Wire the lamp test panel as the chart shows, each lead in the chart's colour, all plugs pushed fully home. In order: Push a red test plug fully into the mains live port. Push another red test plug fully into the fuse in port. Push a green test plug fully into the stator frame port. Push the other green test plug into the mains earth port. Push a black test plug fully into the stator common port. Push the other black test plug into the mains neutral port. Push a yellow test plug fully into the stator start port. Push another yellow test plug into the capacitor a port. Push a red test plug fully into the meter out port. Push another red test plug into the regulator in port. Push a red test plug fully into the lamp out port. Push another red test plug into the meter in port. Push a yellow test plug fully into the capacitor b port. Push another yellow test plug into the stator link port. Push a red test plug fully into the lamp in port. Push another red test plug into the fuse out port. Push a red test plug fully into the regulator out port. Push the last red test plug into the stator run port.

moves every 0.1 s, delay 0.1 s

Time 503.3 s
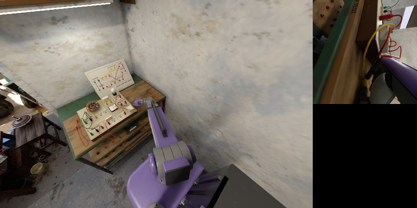C549 R457697424489573567401495489006t516530603i518566605m506537587r491531578l482532570e496650373 E458550

Rt501504501i500496500
hold
Ri501495499
Ri501495499
Rt501502500
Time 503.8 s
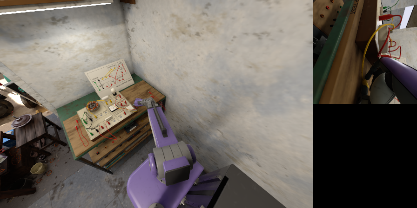C549 R457696424489573567401495489002t516533604i518565605m506537587r491531578l482532570e496650373 E458550

Rt501502500
Rt501502500i501495498
Rt501502500
Rt501502500
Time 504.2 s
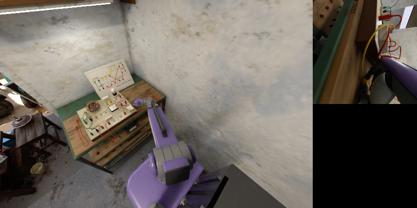C549 R457696424489573567401494489001t516535604i518565605m506537587r491531578l482532570e496650373 E458550

Rt501502500i501495499
Rt501502500
Rt501502500i500499500
Rt501502500
Rt501502500
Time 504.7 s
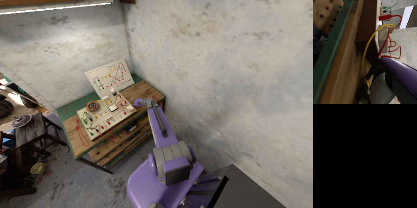C549 R457696424489573567401495489000t516537604i518563605m506537587r491531578l482532570e496650373 E458550

hold
Rt501502500
Ri500499500
hold
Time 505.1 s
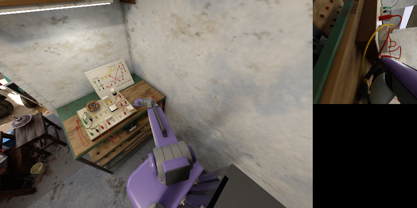C549 R457696424489573567401495489000t516538604i518564605m506537587r491531578l482532570e496650373 E458550

Rt501502497i501494497m500499498r500500498l501500499
Rt502508494i502488493m500498496r500499496l501499496
Rt503513491i504484490m500498496r500499496l502499496
Rt502511494i503485492m500498496r500499496l502499496
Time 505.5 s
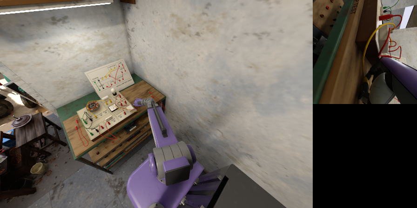C549 R457697424489573567401495489000t517540602i518562603m507536584r491531576l482532568e496650373 E458550

Rt502512493m500498496r500499496l502500496
Rm500498496r500499496l501499496
Rm500499496r500499496l501499496
Rm500499496r500499496l501499496
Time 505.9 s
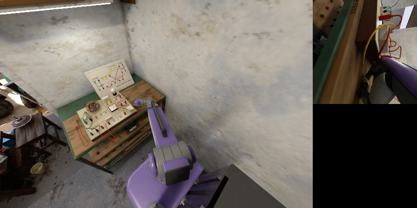C549 R457697424489573567401495489000t517541602i519562603m507533579r492530572l483531562e496650373 E458550

Rt501509495i501489495l500500498
R499499500t500503498i500496498m500500501r500500501l500500501
R497496500t501500500i501500500m500501503
Rt500499500i500501500r500501502l500500502
